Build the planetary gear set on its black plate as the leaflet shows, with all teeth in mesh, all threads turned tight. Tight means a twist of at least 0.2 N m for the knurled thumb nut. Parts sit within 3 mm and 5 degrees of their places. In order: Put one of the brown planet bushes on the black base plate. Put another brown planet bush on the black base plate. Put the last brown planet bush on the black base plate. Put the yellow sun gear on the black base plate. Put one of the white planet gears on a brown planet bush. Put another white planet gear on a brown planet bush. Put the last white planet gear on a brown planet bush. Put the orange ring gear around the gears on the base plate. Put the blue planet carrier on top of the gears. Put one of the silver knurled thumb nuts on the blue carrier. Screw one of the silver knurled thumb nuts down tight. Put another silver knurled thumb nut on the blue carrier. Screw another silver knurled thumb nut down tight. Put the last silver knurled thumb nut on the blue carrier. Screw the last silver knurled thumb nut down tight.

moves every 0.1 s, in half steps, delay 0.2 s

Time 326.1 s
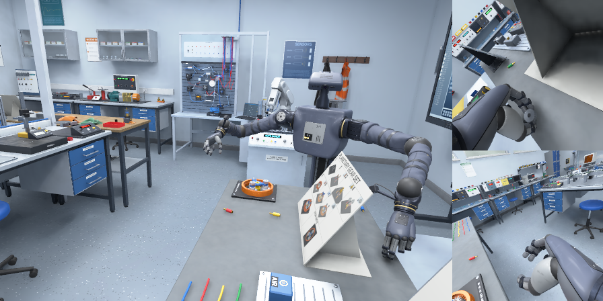C517 R489604597525564428406500467035t515522624i524571625m506572625r490540566l479539560e531600710 L639637437500600500560500580020t514472625i524437626m507436625r490460563l479461557e702570516

Lr500500497l500500498
Ll500500498
L500496500r500499497l500500498
L499478503t502489497l500499498
L497454510m499504499
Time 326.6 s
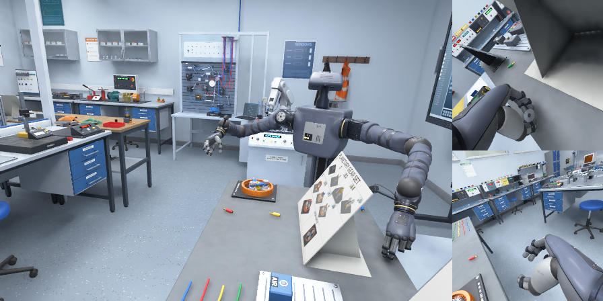C517 R489604597525564428406500467035t515522624i524571625m506572625r490540566l479539560e531600710 L639637437500600500560500580020t515472625i524437626m507436625r490460559l479460553e702570516

L497432520i499507498r499499499l500499499
L494416530502500499500l500499499
L492408537t502489497i498508498m500505498r500499499e525464510
L490406542t502488497r500499499
L491406546
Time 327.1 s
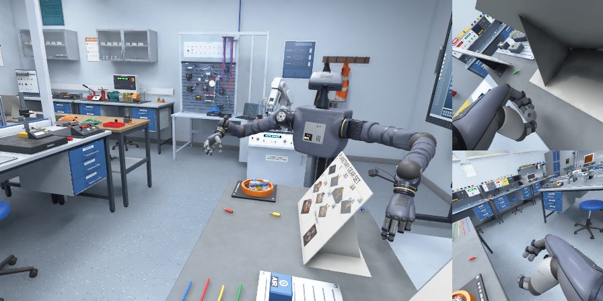C517 R490604597525564428406500467035t515522624i524571625m506572625r490540566l479539560e531600710 L637618443500600500560500580020t515471624i525437626m506436625r490458557l478459551e708563518

L490406548r500499499
L491408550
L489408551
L489410551e507472508
L487410552e503468508
